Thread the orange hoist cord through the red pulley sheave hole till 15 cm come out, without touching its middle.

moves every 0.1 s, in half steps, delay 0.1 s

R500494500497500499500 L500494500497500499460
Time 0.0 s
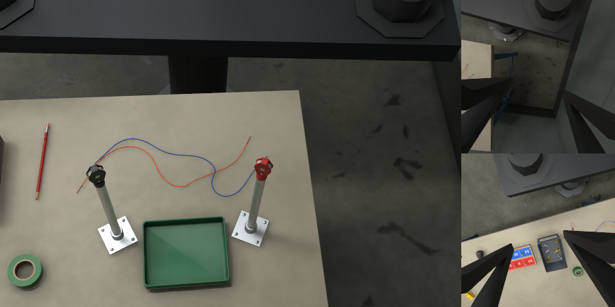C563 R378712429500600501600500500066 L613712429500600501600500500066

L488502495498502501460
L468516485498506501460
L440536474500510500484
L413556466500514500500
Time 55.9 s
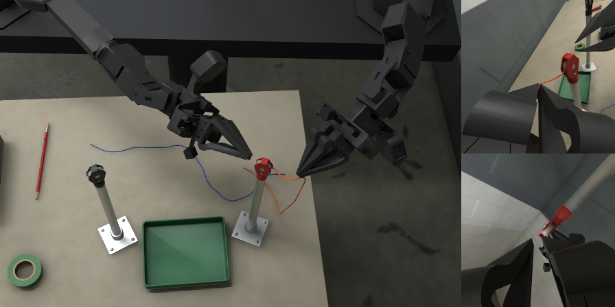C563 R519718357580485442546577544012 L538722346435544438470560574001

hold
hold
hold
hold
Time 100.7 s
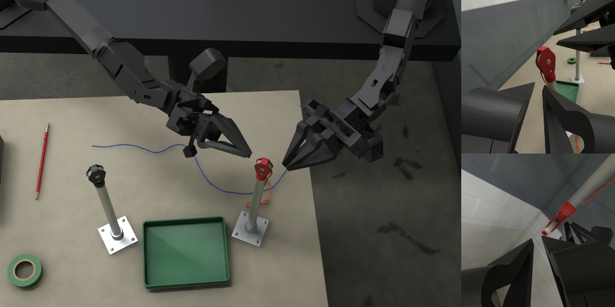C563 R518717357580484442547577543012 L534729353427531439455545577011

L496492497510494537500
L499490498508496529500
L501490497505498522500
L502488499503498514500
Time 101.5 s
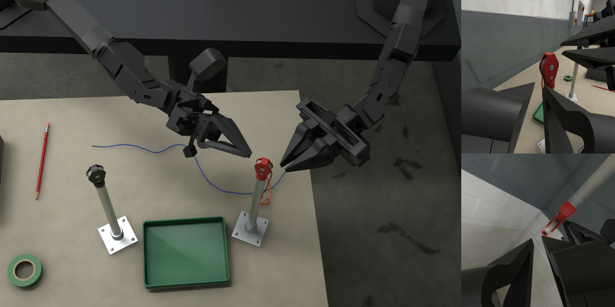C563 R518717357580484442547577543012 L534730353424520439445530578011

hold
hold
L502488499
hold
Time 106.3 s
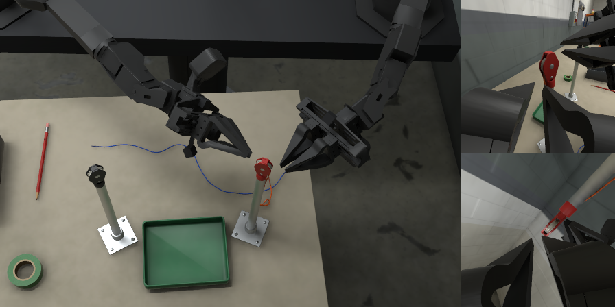C563 R518717357580484442547577543012 L534730353424521439445530578011

hold
hold
hold
hold
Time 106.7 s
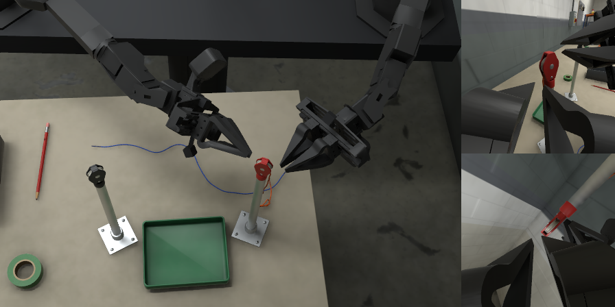C563 R518717357580484442547577543012 L534730353424521439445530578011

hold
L500480496498504505497
L499476494498510510500
L497476490501520515500
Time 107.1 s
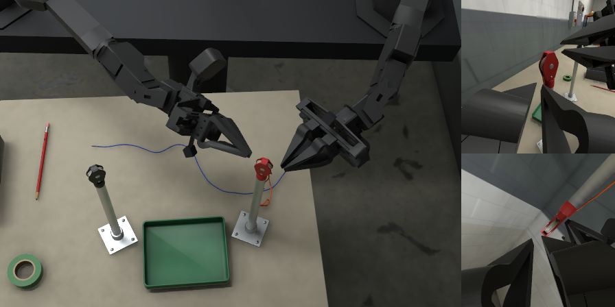C563 R518717357580484442547577543012 L533730353422520440446528579007

L497476490504530521500
L495480491507538523500
L495484494507542523500
L494484496507542523500
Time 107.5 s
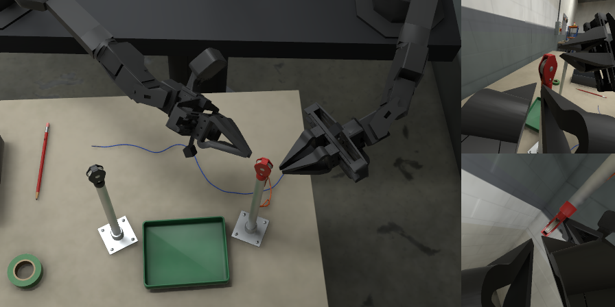C563 R518717357580484442547577543012 L532730351411514456459517589007

L493484499507542523500
L494484501508542525500
L496484500506542526500
L498484501505538522500
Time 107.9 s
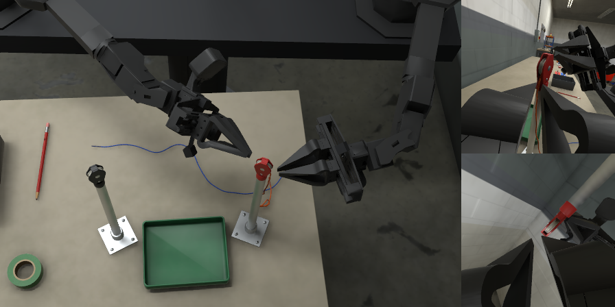C563 R518717357580484442547577543012 L531731351402504479479506598007

L500482500503530519500
L500480500500522513500
L500478500498514510500
L500478500497508508500
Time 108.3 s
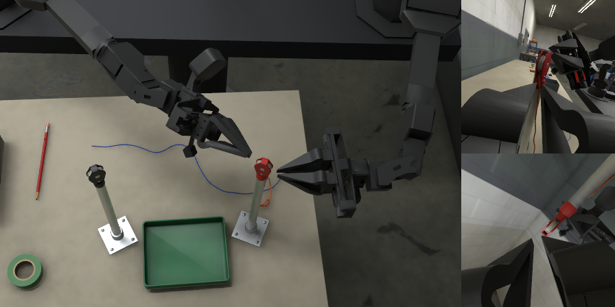C563 R518717357580484442547577543012 L531732351400498493493502600007

hold
hold
hold
hold
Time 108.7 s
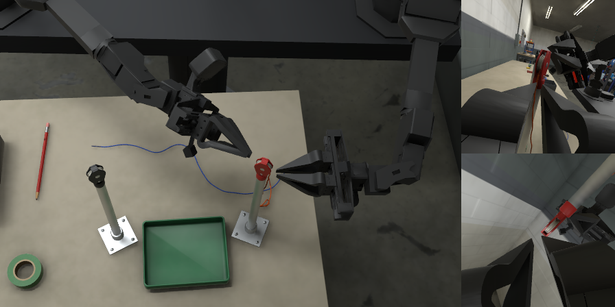C563 R518717357580484442547577543012 L530732352400497494494501600007

hold
hold
hold
hold
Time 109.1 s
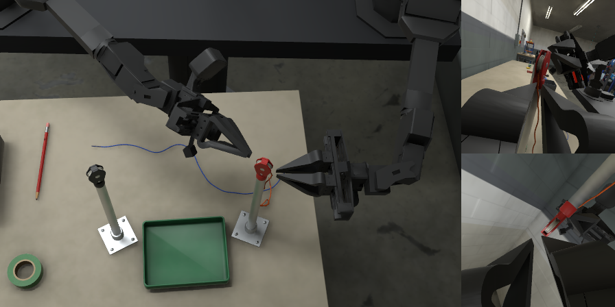C563 R518717357580484442547577543012 L530732352400497494494501600007

hold
hold
hold
hold
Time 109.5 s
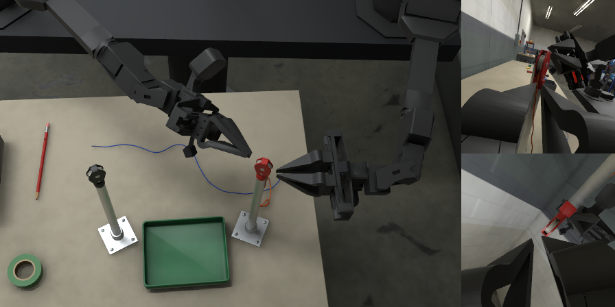C563 R518717357580484442547577543012 L530732352400497494494501600007

hold
hold
hold
hold
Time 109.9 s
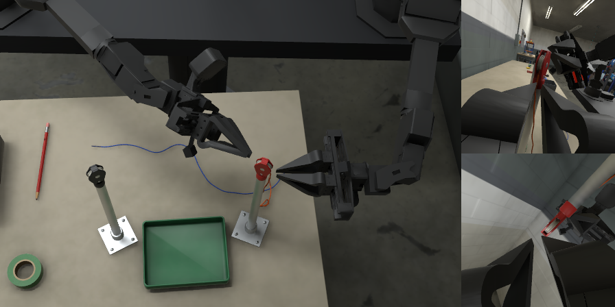C563 R518717357580484442547577543012 L530732351400497494494501600007

hold
hold
hold
hold
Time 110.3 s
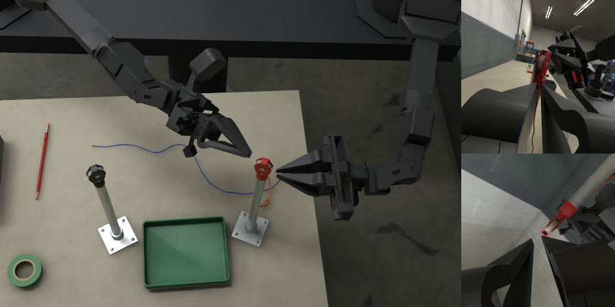C563 R518717357580484442547577543012 L530732351400497494494501600007

hold
hold
hold
hold
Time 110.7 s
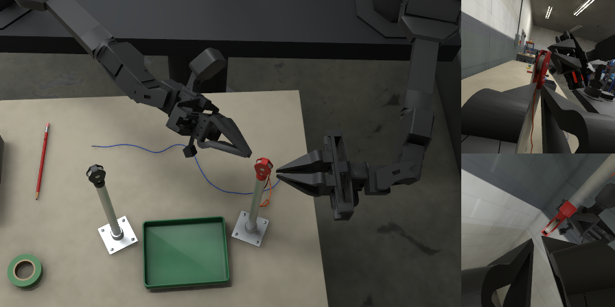C563 R518717357580484442547577543012 L530732351400497494494501600007

hold
hold
hold
hold
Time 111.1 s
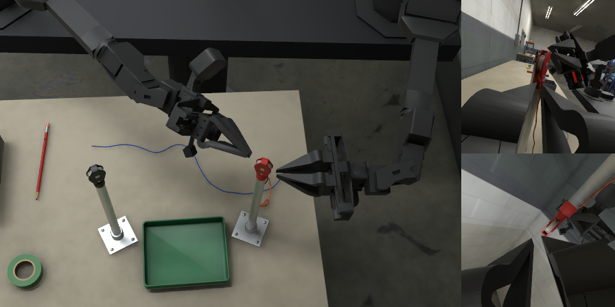C563 R518717357580484442547577543012 L530732351400497494494501600007

hold
hold
hold
hold
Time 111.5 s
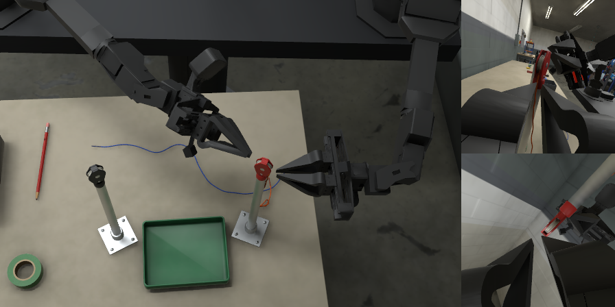C563 R518717357580484442547577543012 L530732351400497494494501600007

hold
hold
hold
hold
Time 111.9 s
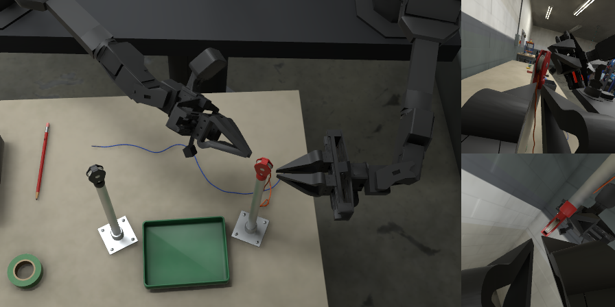C563 R518717357580484442547577543012 L530732351400497494494501600007

hold
hold
hold
hold
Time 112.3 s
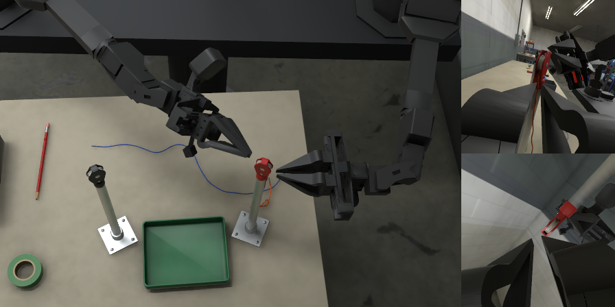C563 R518717357580484442547577543012 L530732351400497494494501600007

hold
L499476498
L494476496
L487478493
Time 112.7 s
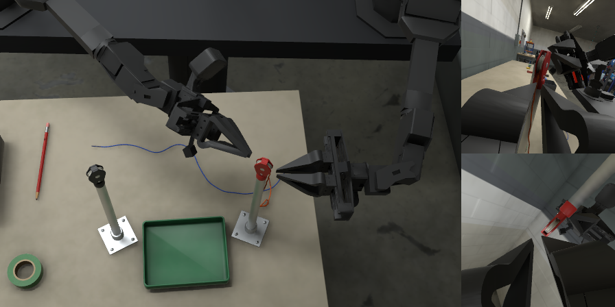C563 R518717357580484442547577543012 L530732351400496494494501600007

L481480494497498504500
L477482494
L477480498
L481478498495498503500
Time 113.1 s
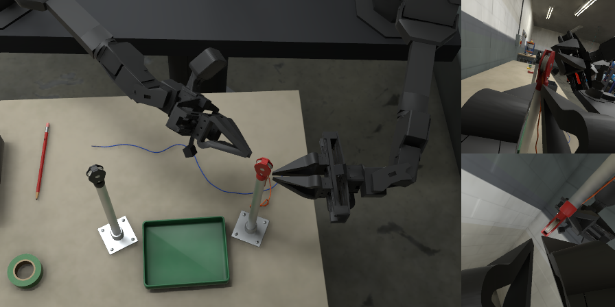C563 R518717357580484442547577543012 L528733350400496494494500600007

L488476499
hold
hold
hold
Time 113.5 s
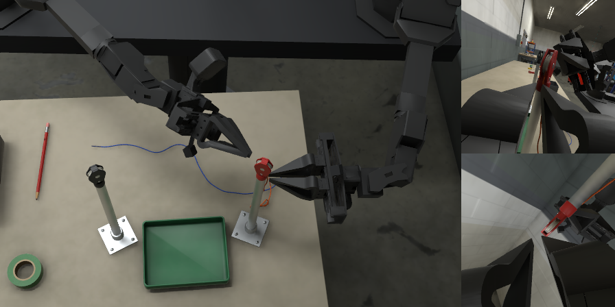C563 R518717357580484442547577543012 L527733350400497493493501600007

hold
L491474505
hold
hold
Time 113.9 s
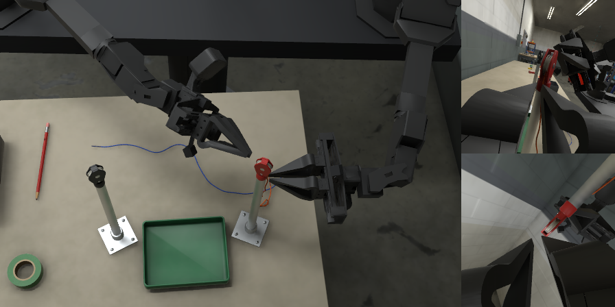C563 R518717357580484442547577543012 L527733350400497493493501600007

hold
hold
hold
hold
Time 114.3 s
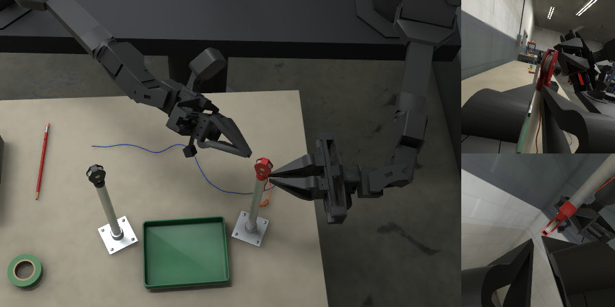C563 R518717357580484442547577543012 L527733350400497493492501600007

hold
hold
hold
hold
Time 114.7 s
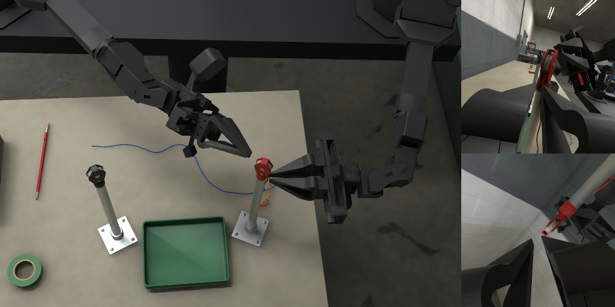C563 R518717357580484442547577543012 L527733350400497493492501600007

hold
hold
hold
hold
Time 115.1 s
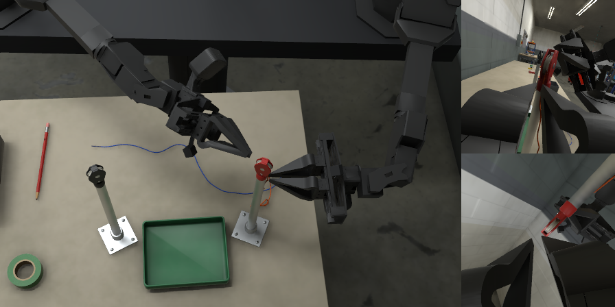C563 R518717357580484442547577543012 L527733350400497492492501600007

hold
hold
hold
hold
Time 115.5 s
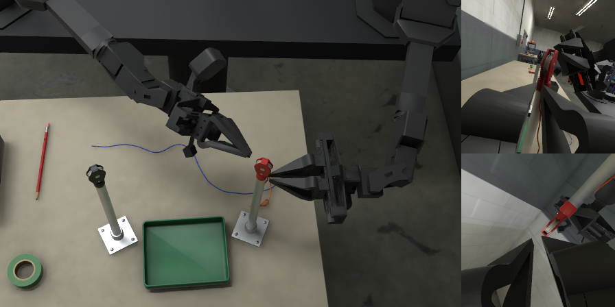C563 R518717357580484442547577543012 L527733350400497492492501600007

hold
hold
hold
hold
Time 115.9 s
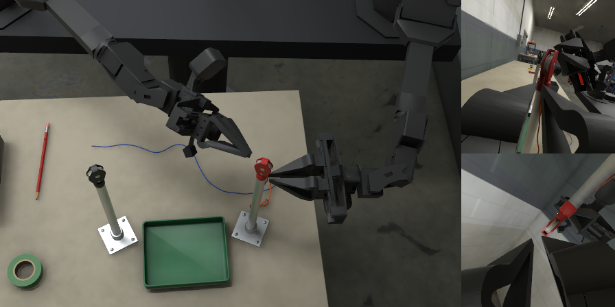C563 R518717357580484442547577543012 L527733350400497492492501600007

hold
hold
hold
hold
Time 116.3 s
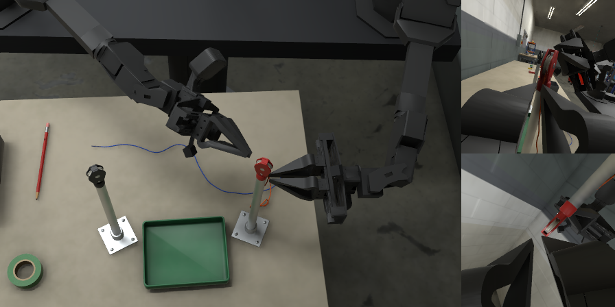C563 R518717357580484442547577543012 L527733350400497492492501600007

hold
hold
hold
hold
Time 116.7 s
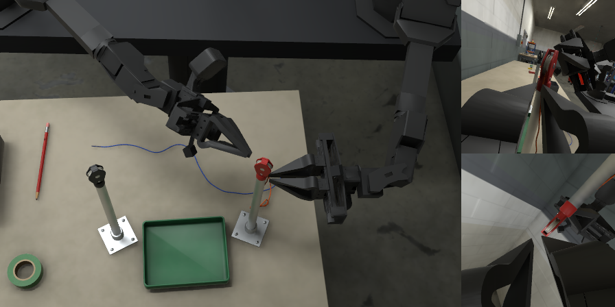C563 R518717357580484442547577543012 L527733350400497492492501600007

hold
hold
hold
hold
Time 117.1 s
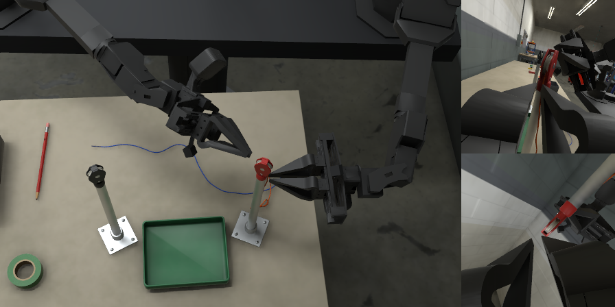C563 R518717357580484442547577543012 L527733350400497492492501600007

hold
hold
hold
L496474505496500505504
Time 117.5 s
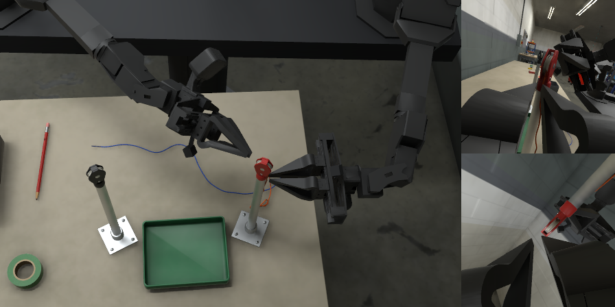C563 R518717357580484442547577543012 L527733350400497492492501600007

L497476504496502502500
L499476507
L500476509496506502500
L498474510
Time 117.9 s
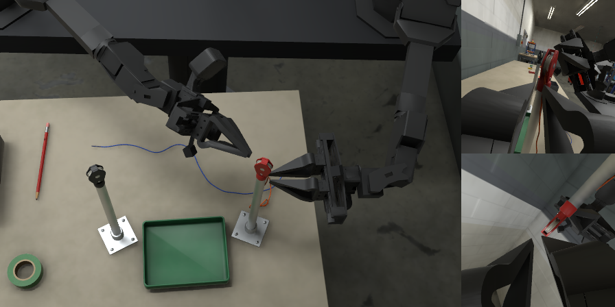C563 R518717357580484442547577543012 L528733350400497493493500600011

L495472507
L493476504
L493476504495500503500
hold
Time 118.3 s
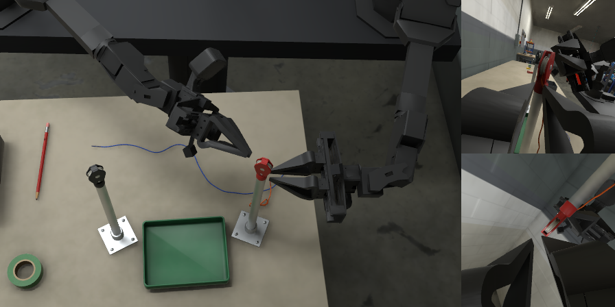C563 R518717357580484442547577543012 L527732350400496494494501600011

hold
hold
hold
hold
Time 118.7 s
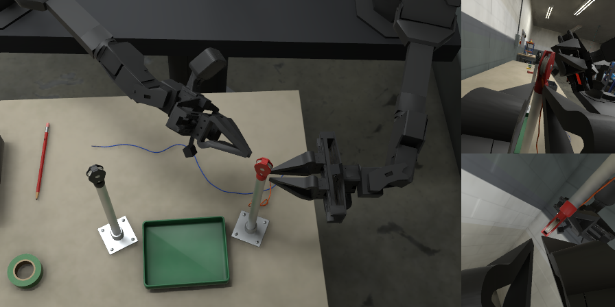C563 R518717357580484442547577543012 L527732350400496494494501600011

hold
hold
hold
hold
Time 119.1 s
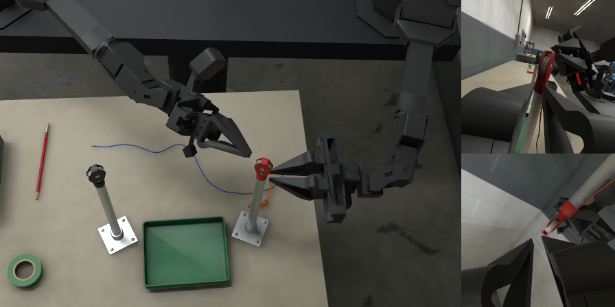C563 R518717357580484442547577543012 L527732350400496494494501600011

hold
hold
hold
hold
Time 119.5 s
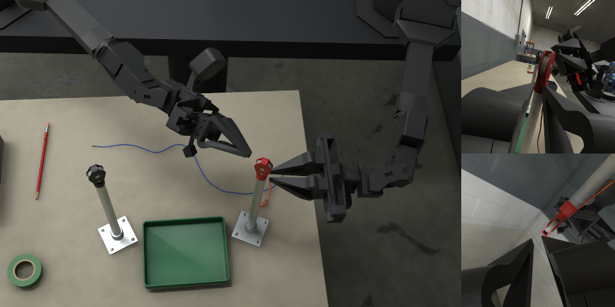C563 R518717357580484442547577543012 L527732350400496494494501600011

hold
hold
hold
hold
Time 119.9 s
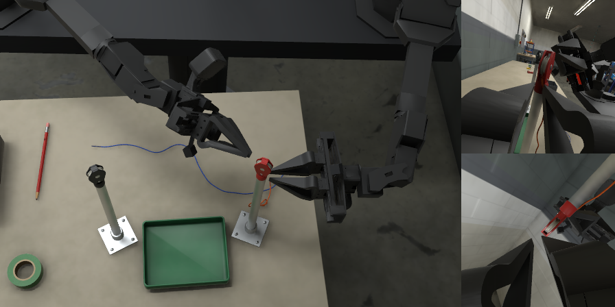C563 R518717357580484442547577543012 L527732350400496494494501600011

hold
L493476504
hold
hold
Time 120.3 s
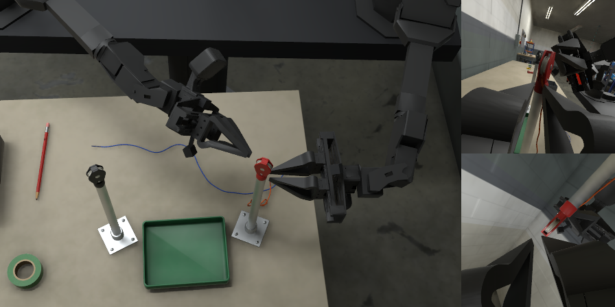C563 R518717357580484442547577543012 L527732350400496494494501600011

hold
hold
hold
hold
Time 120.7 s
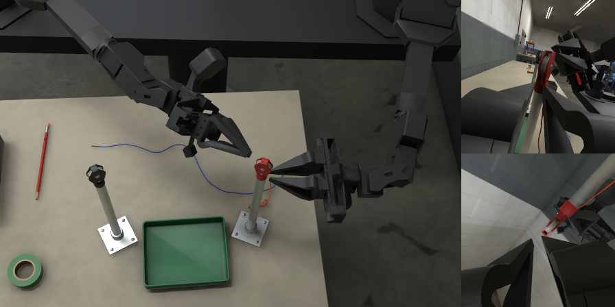C563 R518717357580484442547577543012 L527732350400496494494501600011

hold
hold
hold
hold
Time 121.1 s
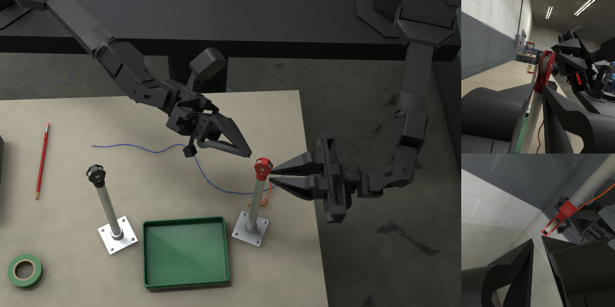C563 R518717357580484442547577543012 L527732350400496494494501600011

hold
hold
hold
hold
